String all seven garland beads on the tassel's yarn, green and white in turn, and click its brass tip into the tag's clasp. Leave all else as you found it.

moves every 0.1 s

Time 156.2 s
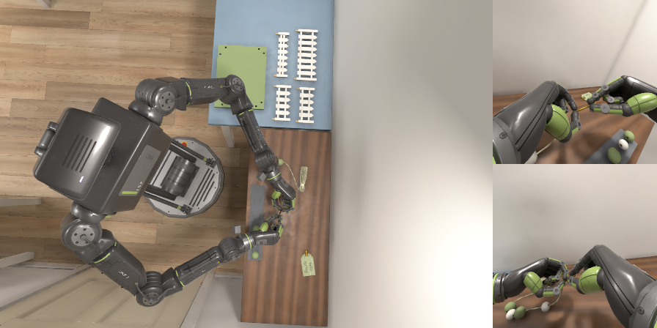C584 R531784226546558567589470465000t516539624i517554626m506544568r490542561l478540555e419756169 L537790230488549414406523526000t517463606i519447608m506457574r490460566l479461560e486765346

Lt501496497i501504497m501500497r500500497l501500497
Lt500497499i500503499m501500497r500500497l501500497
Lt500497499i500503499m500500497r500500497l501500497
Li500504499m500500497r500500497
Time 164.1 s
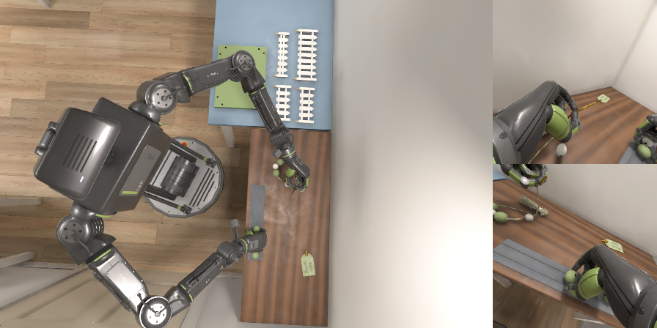C584 R511807212501597525600500494014t515527624i515566625m507544567r491540560l479539554e432722162 L550787251486554417408523530000t517462606i519449608m507455563r490457556l478458551e494744359

R500474501501500499500
R503472504502502497500
R508472508505504493500m500501499r500501499l500501499e495499496 L498499499
R513473512508506491500e495508497
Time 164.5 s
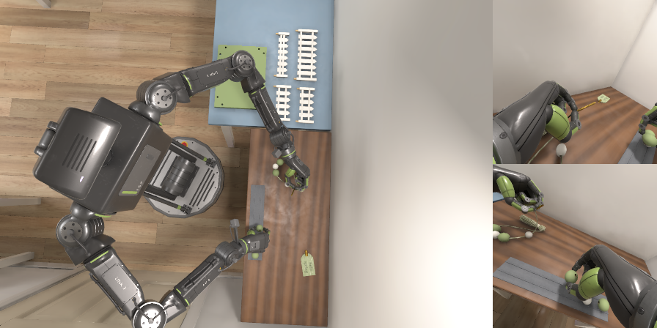C584 R514795214509595530599493490014t515527624i515566625m507545565r490541558l478541553e430718160 L549787251486554417408523530000t517462606i519449608m507455563r490457556l478458551e494744359

R515475514510507489500e494518498
R516477515510507488500
R516477515510508488500
R516478515510508489500
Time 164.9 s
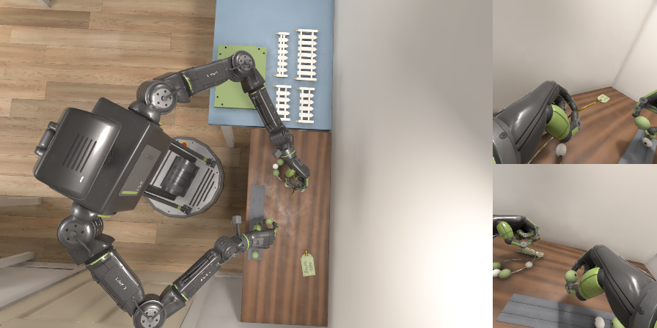C584 R523785222529586542595479476014t515527624i515566625m507545564r490541558l478541552e427727160 L549787251486554417408523530000t517462606i519449608m507455563r490457556l478458551e494744359

R516478515509508488500
R516477515509508488500 L498498499
R516478515510508488500 L496498494t503491496i502510493
R516480515509507489500 L494498489
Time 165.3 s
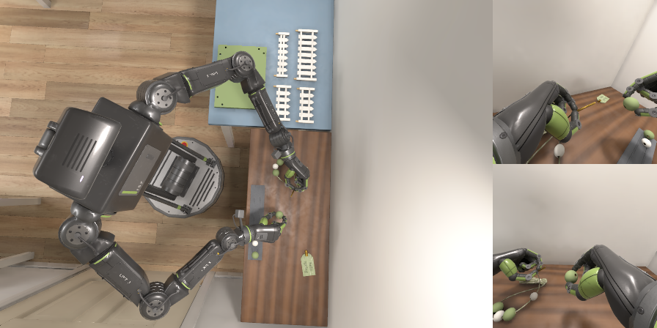C584 R531775228548573548587468462014t515527624i515566625m507545564r490541558l478541552e427740165 L549787249486554417408523530000t518462606i519449608m507455563r490457556l478458551e494744359

R514490515507505492500e508520517 L493498487
R510498514504503495500 L494497488
R505501508 L495498493
R500500503 L498498498
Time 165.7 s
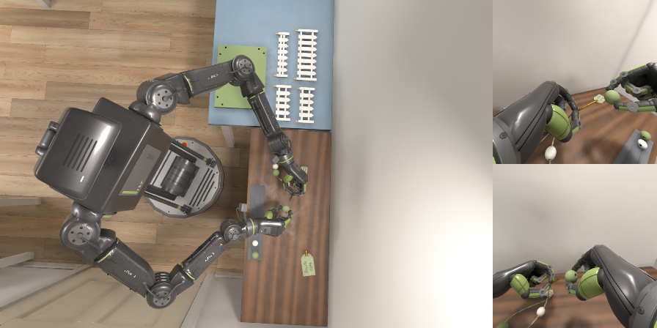C584 R536774233554568550583465457014t515527624i515566625m507545564r490541558l478541552e430746171 L547786246486554417408523530000t518462606i520449608m507455563r490457556l478458551e494747357

hold
hold
hold
L497495496506501496500
L495493493511501493500
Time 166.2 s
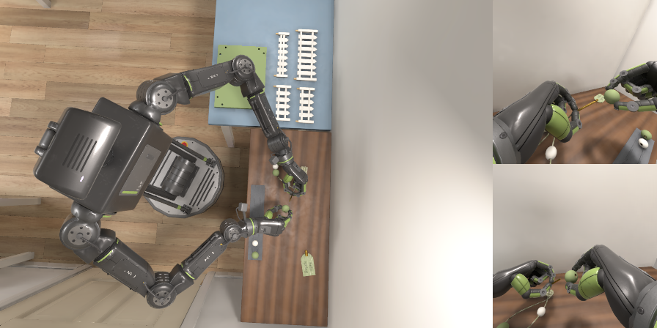C584 R536774233554567550583465457014t515527624i515566625m507545564r490541558l478541552e430747171 L547786245487557419408524532000t518462606i520449608m507455563r490457556l478458551e495746356

L496494495508500495500
L497497498503500498500
hold
L499499500
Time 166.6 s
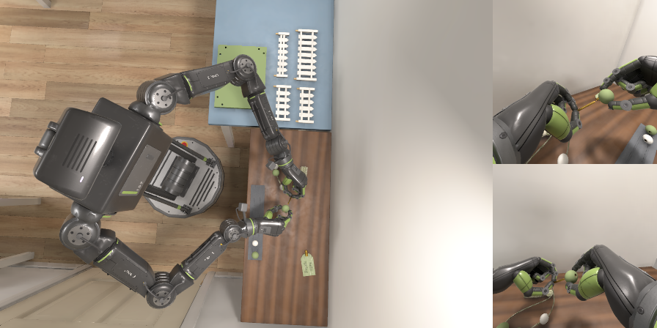C584 R536774233554567550583465457014t515527624i515566625m507545564r490541558l478541552e430747171 L546785244490563423410526534000t518462606i520449608m507455563r490457556l478458551e496745356

hold
hold
hold
hold
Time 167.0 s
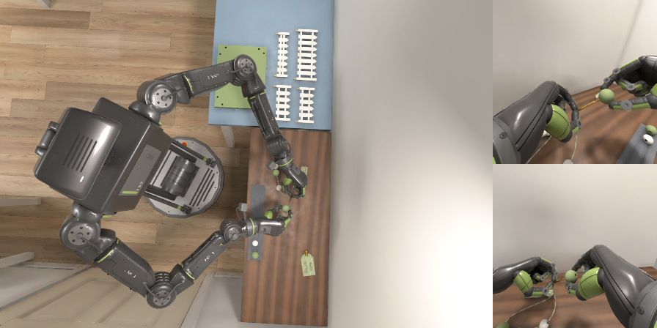C584 R536774233554567550583465457014t515527624i515566625m507545564r490541558l478541552e430747171 L546785244490563423410526534000t518462606i520449608m507455563r490457556l478458551e496745356

hold
hold
Lt501492496i502510492
hold
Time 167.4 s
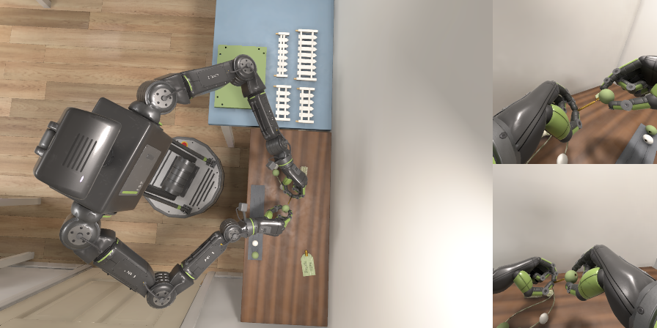C584 R536774233554567550583465457014t515527624i515566625m507545564r490541558l478541552e430747171 L546785244490563423409526534000t518462606i519449608m507455563r490457556l478458551e496745356

hold
hold
Rt503508498r500501499
hold
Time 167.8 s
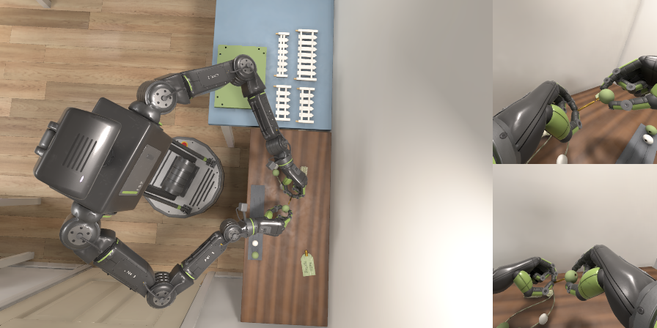C584 R536774233554567550583465457014t515526624i515566625m507545564r490542558l478541552e430747171 L546785244490563423409526534000t518462606i519449608m507455563r490457556l478458551e496745356

hold
L496495497499502499500
Rt500508498 L493492494499503498500
L493491492499502499500
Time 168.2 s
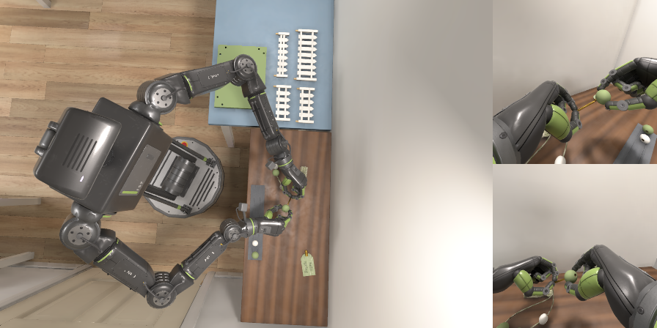C584 R536774233554568550583465457014t517526624i515566625m507545564r490542557l478541552e430747171 L545784243489563423411528535000t518462606i519449608m507455563r490457556l478458551e496745356

L493491491
L493491491
L494492492e503498496
L494492492e503498495
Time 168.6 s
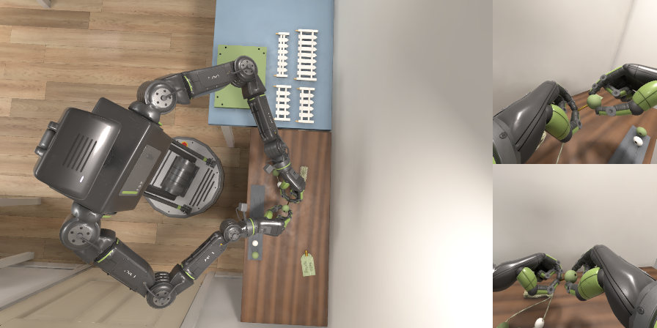C584 R536774233554567550583465457014t516526624i515566625m507545564r490542557l478541552e430747171 L543780239488562422411528536000t518462606i519449608m507455563r490457556l478458551e497745354

L494493492e502500495
L496495495e502500497
Le501500499
L498499500
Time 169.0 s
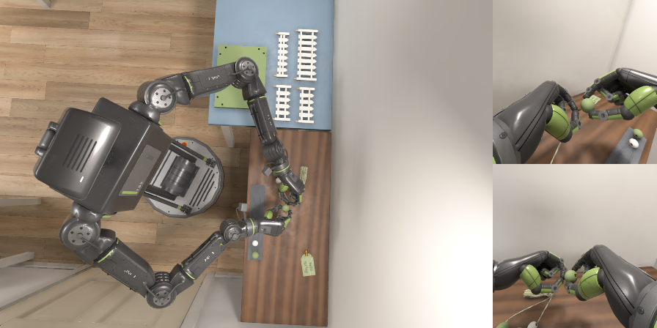C584 R536774233554567550583465457014t516526624i515566625m507545564r490542557l478541552e430747171 L542779237488562423411528536000t518462606i519449608m507455563r490457556l478458551e497745353

hold
hold
hold
hold
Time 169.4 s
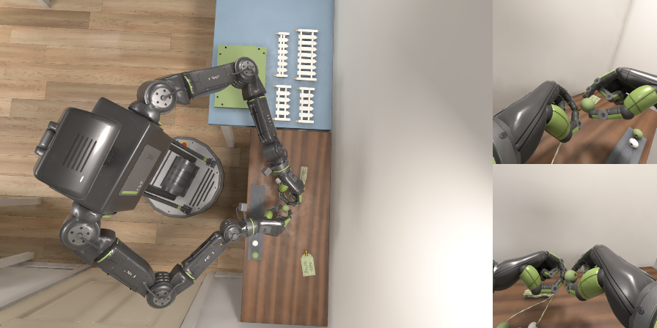C584 R536774233554567550583465457014t516526624i515566625m507545564r490542557l478541552e430747171 L541779237488562423411528536000t518462606i519449608m507455563r490457556l478458551e497745353

Rt500508498
hold
Lt500492497
hold
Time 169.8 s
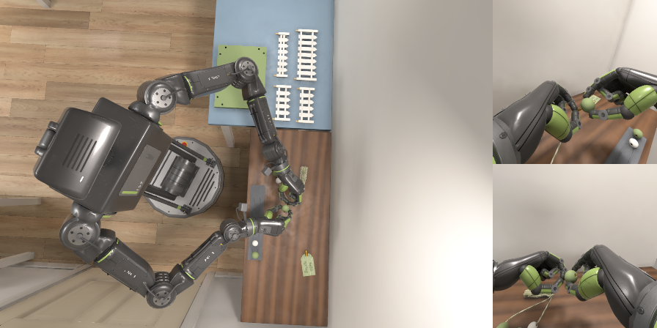C584 R536774233554567550583465457014t515526624i515566625m507545564r490542557l478541552e430747171 L541779237488562423411528536000t518462606i519449608m507455563r490457556l478458551e497745353

Rt500506499i501494499
Rt500502500i500498500
Rt500499500i500501500
Rt500497500i500503500
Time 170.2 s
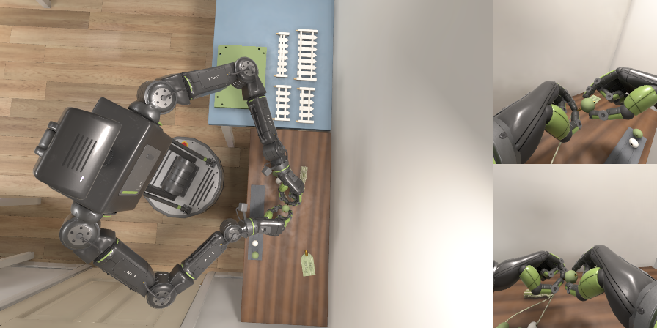C584 R536774233554567550583465457016t515525624i515567626m507545564r490542557l478541552e430747171 L541779237488562423411528536000t518462606i519449608m507455563r490457556l478458551e497745353

Rt500496500i500504500
Ri500504500
Rm500499505r500500502l500499503
Rm500499507r500497504
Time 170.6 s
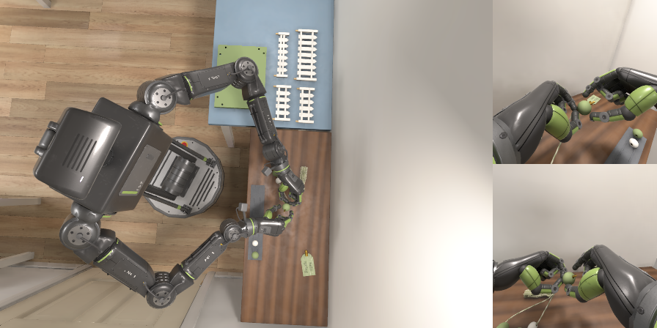C584 R536774233554567550583465457021t515522624i515572626m507544566r490542558l478541553e430747171 L541779237488562423411528536000t518462606i519449608m507455563r490457556l478458551e497745353

Rm500499507r500498506
Rm499500505r500500504l500500502
R498497498r500501503
R494492494r500500502l500500502
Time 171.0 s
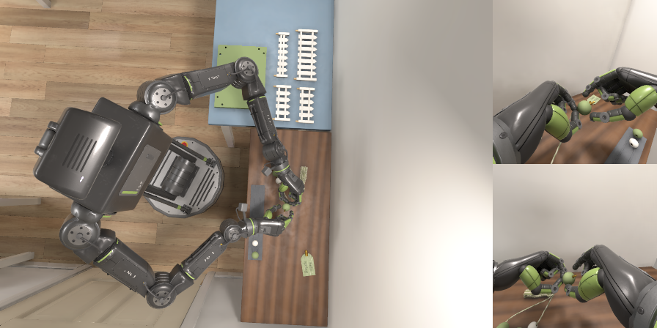C584 R536773233554568550583465457022t515522624i515572626m506544573r490541563l478540556e430746170 L541779237488562423411528536000t518462606i519449608m507455563r490457556l478458551e497745353

R489487490m500500501r500500502
R487485488l500500502
R488486489r500500501
R492491493l501499502 Li503511491
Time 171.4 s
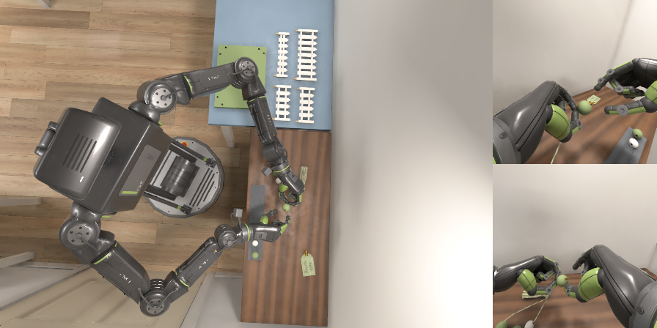C584 R531768229554567550583465457022t515522624i515572626m506543574r490541565l478540558e426743165 L541779237488562423411528536000t518462606i519449608m507455563r490457556l478458551e497745353

hold
hold
hold
R499508492503496501500t500504500i500495500 L497505496500500499500
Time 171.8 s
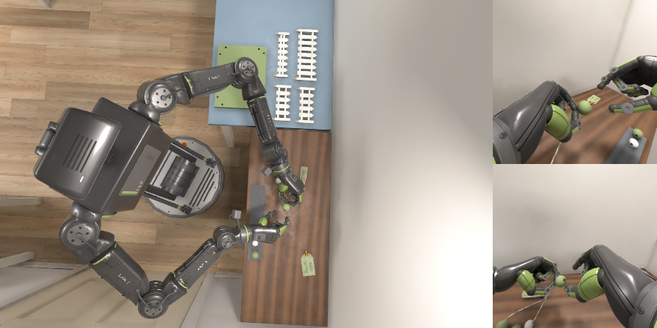C584 R531767228554568550583465457022t515522624i515572626m506543574r490541566l479539560e426743165 L541779237488562423411528536000t518462606i519449608m507455563r490457556l478458551e497745353

R499519483507492502500t500510500i500494500 L496512491
R499525479509490503500t500505500i500494500 L495516489
R500525482508490503500t500504500i500494500 L495515489
R502518493505494501500i500497499 L495514490
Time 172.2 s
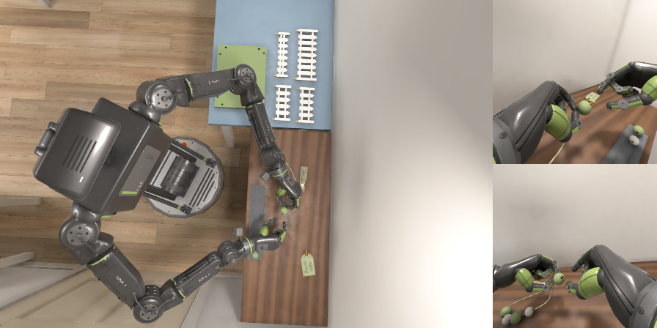C584 R531777221544563564590473465011t515528624i516566626m506543574r490541566l479539560e422741162 L540785233489562423411528536000t518462606i519449608m507455563r490457556l478458551e495751349

R504512505502497500500t500506499i500493498m500500498r500500499l500500499 L495512492
R503506507t500501499i500497499m500500501r500499500l500499500 L497506496
Rt500504499i500495499m500500499r500500499l500500499 L498501499
Rt500500501i500501501m500500501r500500501l500500501
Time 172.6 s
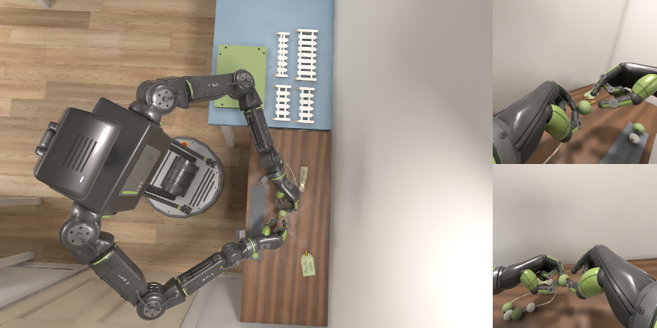C584 R532781223542562566591474467005t515532624i516560624m506543574r490540565l479539559e424743164 L539789231489562422411528536000t518462606i519449608m507455563r490457556l478458551e494755347

Rt500502500i500500501r499500500l501500500
Rt500498501i500503501r500500501l500500501
Rt500499500i500501500
Lt499493497
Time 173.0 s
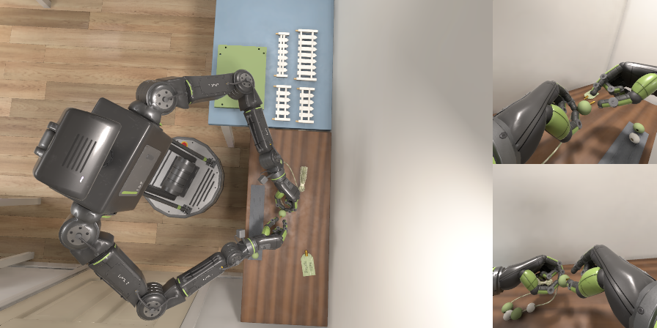C584 R532781222542562566591474467006t515532624i516562625m506543574r490540566l478539560e424743164 L539789231489562422411528536000t518462606i519449608m507455563r490457556l478458551e494755347

hold
R499500501
R500504505
R501507508501501499500
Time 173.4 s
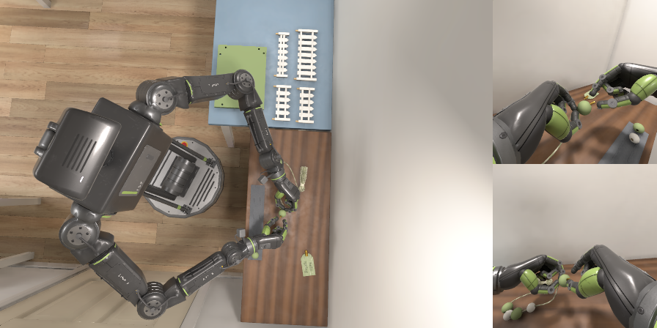C584 R533782223542562566591474467006t515532624i516562625m506543574r490540566l478539560e424744164 L539789231489562422411528536000t518462606i519449608m507455563r490457556l478458551e494755347

R500505506
R499501502
hold
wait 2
Rt500505500i500496500
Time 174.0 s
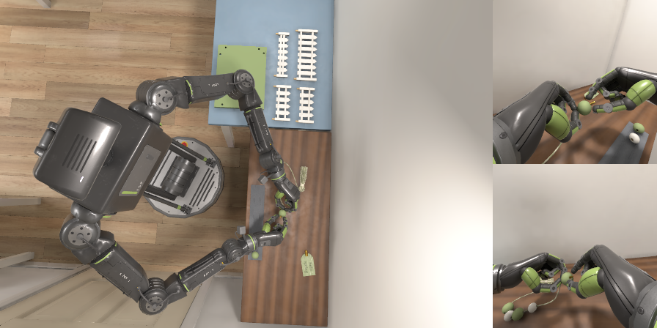C584 R533783225543561567590473466006t515532624i516562625m506543574r490540566l478539560e424747166 L539789231489562422411528536000t518462606i519449608m507455563r490457556l478458551e494755347

R498498500
Ri500496500
Rt500504500i500496500
Rt500504500i501496500
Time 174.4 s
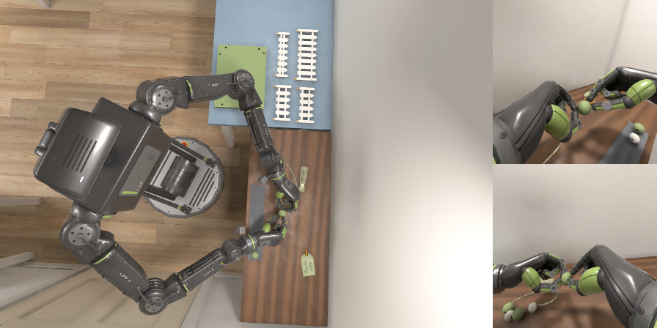C584 R533783225543561567590473466000t515537624i516557625m506543574r490540566l478539560e424747166 L539789231489562422411528536000t518462606i519449608m507455563r490457556l478458551e494755347

Rt500504500i501495500
Rt500499500i501495500
Rt500503499i500497499m500500499r500500499l501500499
Rt500505498i500498498m500500498r500500498l501500498
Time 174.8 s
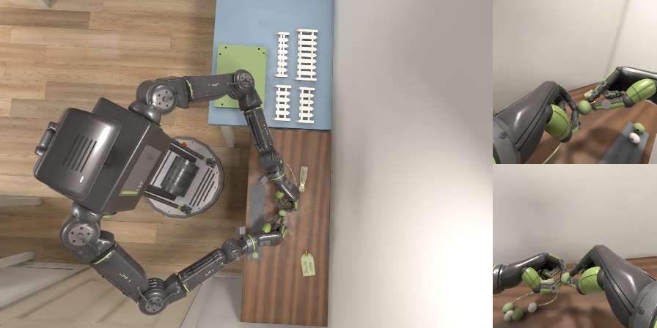C584 R533783225543561567590473466000t515537625i517554626m506543574r490540566l479539560e424747166 L539789231489562423411528536000t518462606i519449608m507455563r490457556l478458551e494755347

Rt500508498i500496498m500500497r500500497l501500497
Rm500500497r500500497
Rt501506499l500501498
Ri501495499m500500498r500501498
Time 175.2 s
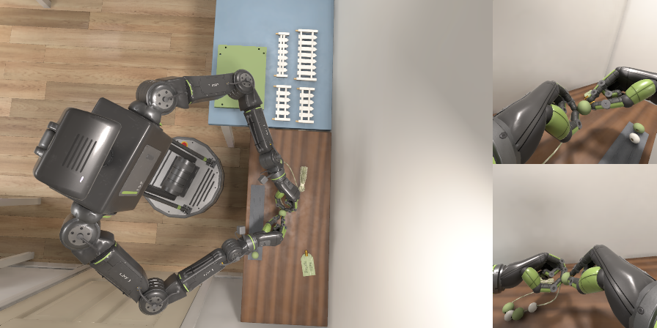C584 R533783225543561567590473466000t515539624i516554626m506544571r490540563l479539557e424747166 L539789231489562422411528536000t518462606i519449608m507455563r490457556l478458551e494755347

hold
hold
hold
Rt501506498i501494498 Lt499495498i502509493
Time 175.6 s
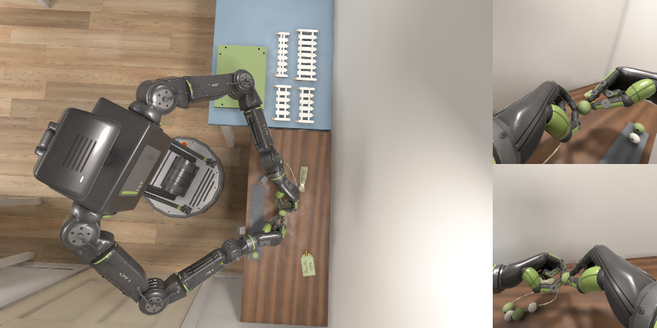C584 R533783225543561567590473466000t515539625i516554626m506544569r490541562l479540556e424747166 L539789231489562422411528536000t518462606i519449608m507455563r490457556l478458551e494755347

Rt501507498i501493498m500500499l500500499 Lt500498499i501503498
Rr499500499 L499498500t500501500i500499500
Rm500500499l500500499 Lt500503500i499497500
Rm500500499r500501499 Lt500505499i499494500
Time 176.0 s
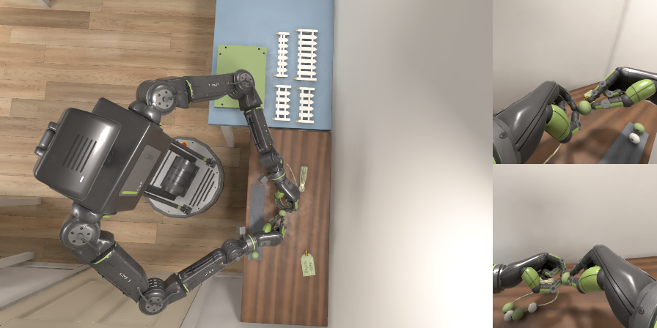C584 R533783225543561567590473466000t515539625i517554626m506544568r490541561l478540555e424747166 L539789231489562422411528536000t518464607i519447608m507455563r490457556l478458551e494754347

Lt500510501i498488500m500500502r500502503l500502504
Li499491500m500501507r500502506l500501503
Lt500503500m500501508r500501504l501502505
Lt500498499m500501508r500500502l501500503
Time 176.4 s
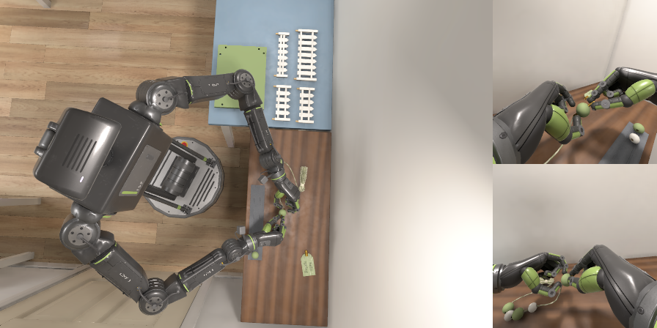C584 R533783225543561567590473466000t515539625i517554626m506544568r490542560l478540555e424747166 L539789231489562422411528536010t517472607i518437608m507456570r490459561l478460555e494754347

Lr500500502l500500503
L499499501499500500500m500500503l500500503
L499497505495501502500r500500502l500500502
L500494509491502504500r500500502
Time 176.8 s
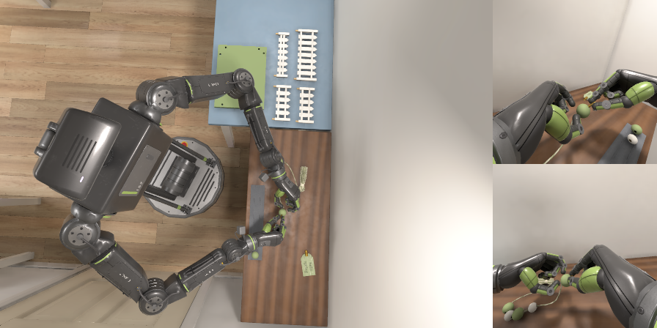C584 R533783225543561567590473466000t515539625i517554626m506544568r490542560l478540555e424747166 L539788232487558420411528535008t518470606i518436608m507456574r490459563l478460558e494755348

L500493511489502505500r500500502l501500501
L499494510490502505500r500500502
L499496506494502503500
L499498502r500501501l500501500
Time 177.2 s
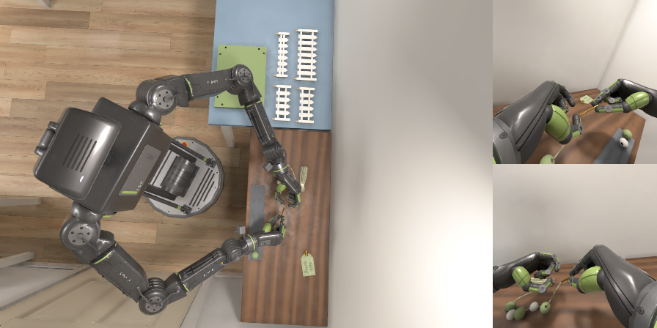C584 R533783225543561567590473466000t515539625i517554626m506544568r490542560l478540555e424747166 L540786235481547414410527534008t517469606i518436608m507456574r490459565l479460559e493754351

hold
hold
hold
hold
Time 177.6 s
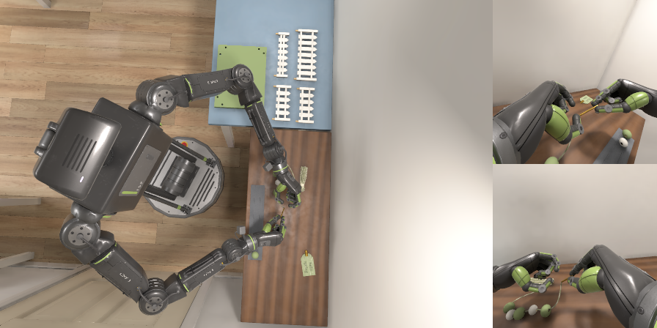C584 R533783225543561567590473466000t515539625i517554626m506544568r490542560l478540555e424747166 L540786235481547414410527535008t517469606i518436608m507456574r490460566l479461559e493753351

hold
Rt503506498
hold
hold
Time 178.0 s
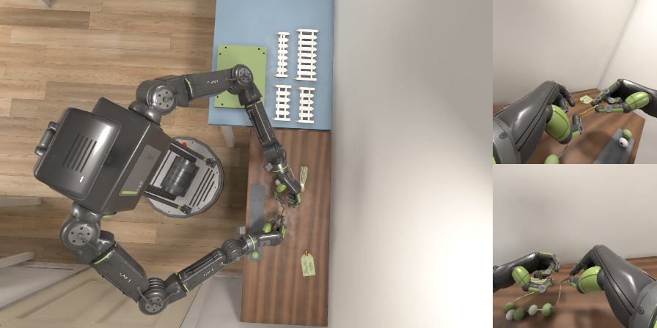C584 R533783225543561567590473466000t516539625i517554626m506544568r490542560l478540555e424747166 L540786235481547414410527535008t517469606i518436608m507456574r490460566l479461559e493753351

hold
hold
hold
hold
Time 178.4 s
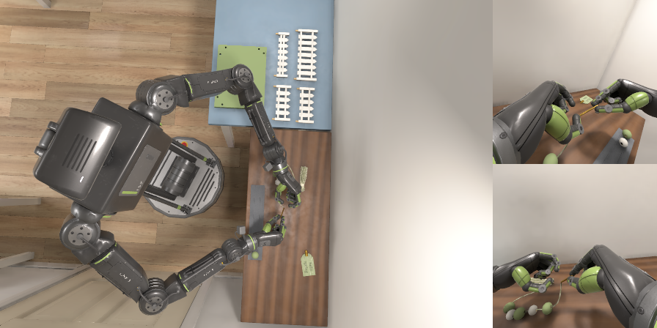C584 R533783225543561567590473466000t516539625i517554626m506544568r490542560l478540555e424747166 L540786235481547414410527535008t517469606i518436608m507456574r490460566l479461559e493753351

L497504494500497502500t500499500i500501499
L496508488501495504500t500497499i500503498m500500499r500500499
L495508486502495504500t500499500i500501499m500500501r500500501
L497505489502495503500t500498499i500502499m500500499r500500499
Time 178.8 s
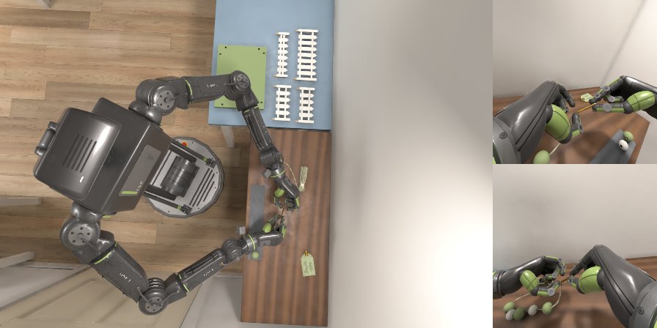C584 R533783225543561567590473466000t516539625i517554626m506544568r490542560l478540555e424747166 L539789231484548414407522529005t518468606i518438607m507457574r490460566l479461559e491759348

L498502494i500502500m500500497r500500497l501499498
Ll501500497
L499499500500499500500t500502501i500499501m500500502r500500502l500500501
Lt500501501i500499501m500500502r500500502l500500502
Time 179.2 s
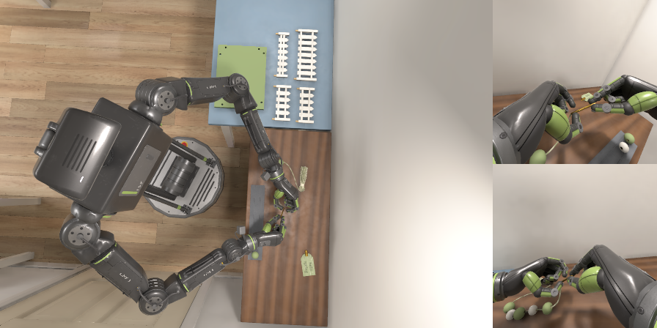C584 R533783225543561567590473466000t516539625i517554626m506544568r490542560l478540555e424747166 L539790230486548413406521527005t517467606i518439607m507457573r490460565l479461558e489761346

L498499500500500500500m500500502r500500502
Lt500496500i500505500m500500501
Rt501506498i501493497 Lt500495500r500500501
Li501505500
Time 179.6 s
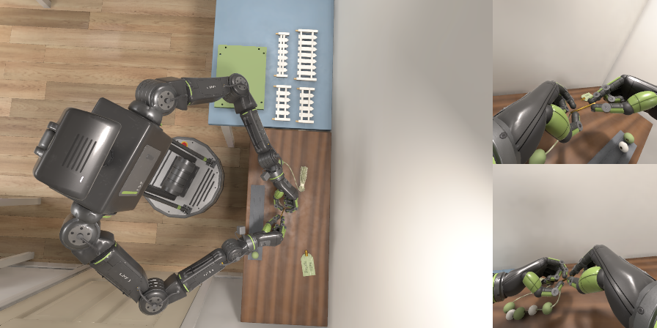C584 R533783225543561567590473466000t516539625i517554626m506544568r490542560l478540555e424747166 L538790230485548413406521527000t517464606i518443608m507457574r490460566l479461559e489762346

Li501505500
Li501505500
Lt500499500i500505500
Lt500501499i500501499
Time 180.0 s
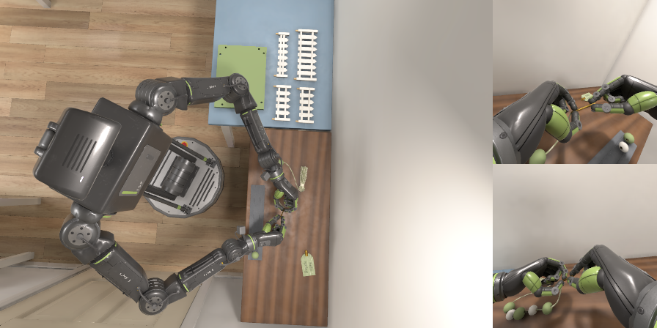C584 R533783225543561567590473466000t515539624i517554626m506544568r490542560l478540555e424747166 L539790230485548413406521527000t517463607i519447609m507457574r490460566l479461559e489762346

Lt501497497i501504496m500500498r500499498l500500498
Lt501493496i501507495m500500497r500500497
Lt501492496i501507496m500500497r500500497l501500497
Lt501492497m500500497r500500497
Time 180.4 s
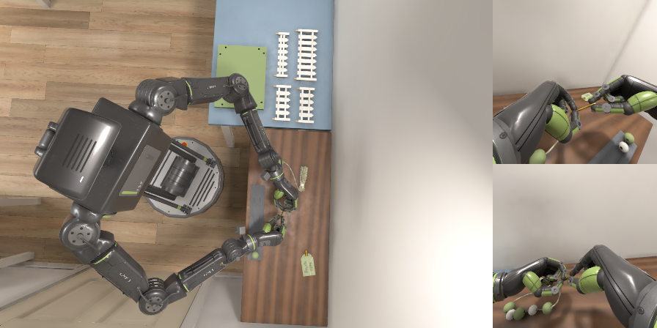C584 R533783225543561567590473466000t515539624i517554626m506544568r490542560l478540555e424747166 L539790230485548414406521527000t518462605i519449607m507457571r490460563l479461557e489762346

Lt501492496i502507496m500500497r500500497l501499498
Lm500500497r500500497l500500498
Lt501492496i501508495m500500497r500500497l500500498
Li498509494m500500497r500500497l500500498
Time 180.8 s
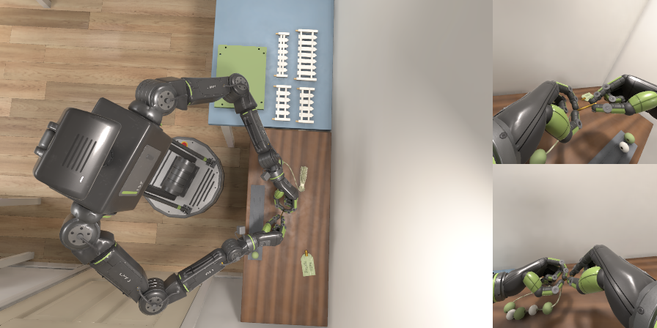C584 R533783225543561567590473466000t515538625i517553625m506544568r490542560l478540555e424747166 L539790230485548414406521527000t518461605i521448608m507456567r490460560l479460554e489762346

hold
Lm500500497r500499498l500499498
hold
hold
Lm500499499r499499499l500499499
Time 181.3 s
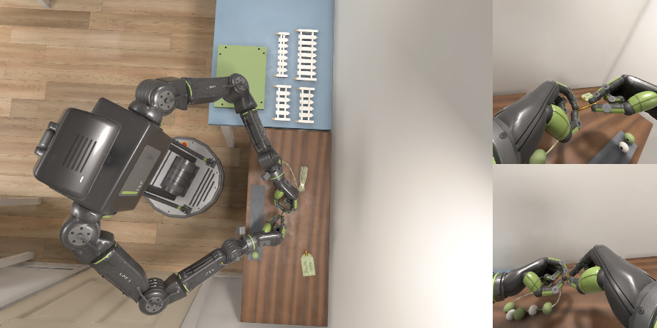C584 R533783225543561567590473466000t515538625i517553625m506544568r490542560l478540555e424747166 L539790230485548414406521527000t518462605i522448608m507456563r490459557l478459551e489762346

hold
hold
Lt502492496r500499499
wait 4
Lt501496498i499506496
Lt500499500i500501500
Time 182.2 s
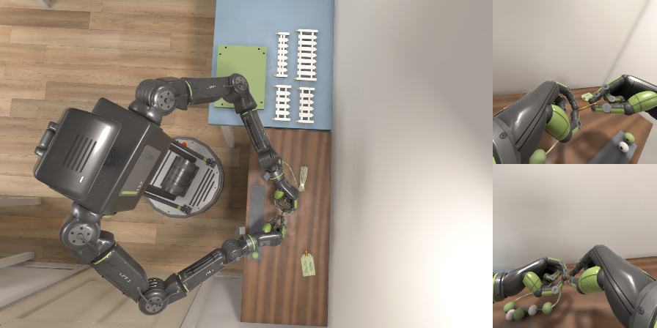C584 R533783225543561566590473466000t515538625i517553625m506544568r490542560l478540555e424747166 L539790230485548414406521527000t518462605i521448608m507455563r490458556l478459551e489762346

Lt500502500i501498500
Lt500504500i501496500
Lt500508501i500490500m500501502r500501502l500501501
Lt500504501i499492500m500501506r500501504l500501503
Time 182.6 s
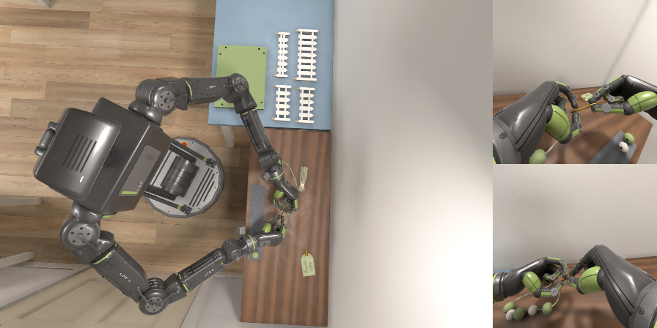C584 R533783225543561566590473466000t515538624i517553625m506544568r490542560l478540555e424747166 L538790230485548413406521527004t518467606i522441608m507456564r490459557l478459552e489762346

Li498495500l500501503
Li497499500m499500506r500501506l501501506
Lm499500506
Lr500501504l501501504
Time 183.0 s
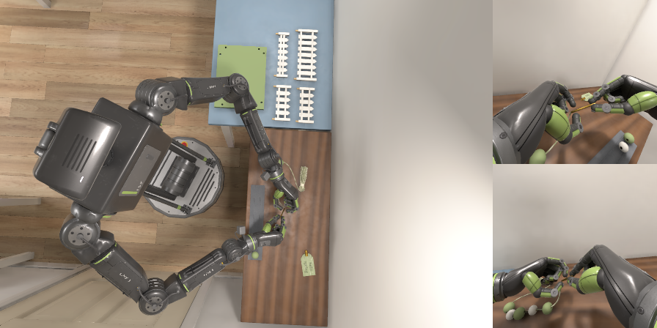C584 R533783225543561567590473466000t515538624i517553625m506544568r490542560l478540555e424747166 L539790230485548413406521527005t518467606i519438608m506457573r490460564l479461558e489762346

Lr500500502l500500502
Lr500500502l500500501
hold
L499499499500501499500
L500500498500504497500
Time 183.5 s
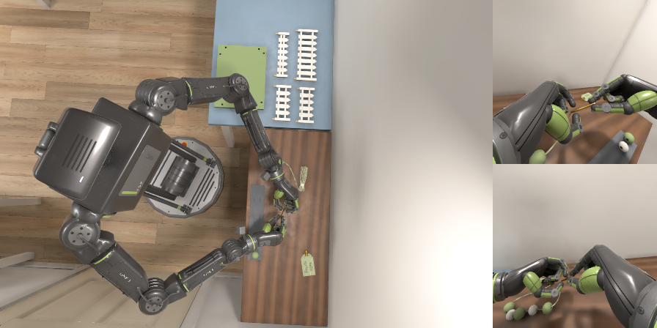C584 R533783225543561567590473466000t515538624i517553625m506544568r490542560l478540555e424747166 L539790230485548414407522529005t518467606i519438608m506457574r490460566l479461559e489761346

L501500498500505496500
hold
hold
hold
R498499500 Lt500496500i500505500
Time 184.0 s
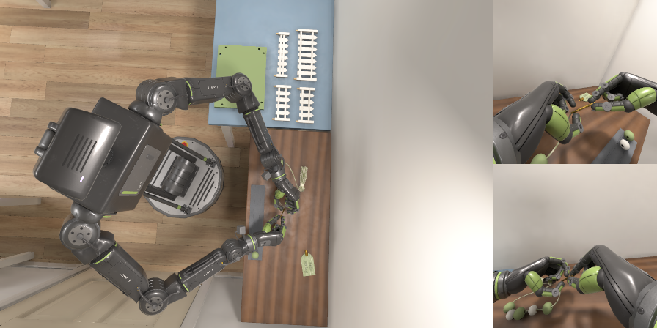C584 R533783225543561567590473466000t515538624i517553625m506544568r490542560l478540555e424747166 L539790229483549414408524532005t518467606i519438608m506457574r490460566l479461559e492759345

Lt500495500
Li500506499
Li501506499
Li501505500
